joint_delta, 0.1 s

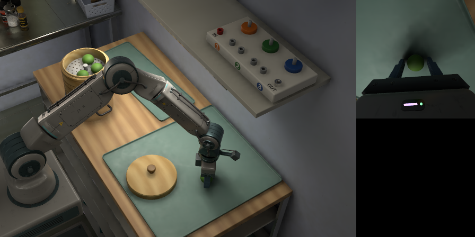R joints 1 56 -33 87 38 48 -11, 601 -216 19, 1 0 -100, -61 -79 -1, 60. Torso joints 536. Base. Camera -55 -1014 1442, 37 56 -74, 85 -53 2

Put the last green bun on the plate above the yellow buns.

R501501500499500500499478 B500500500
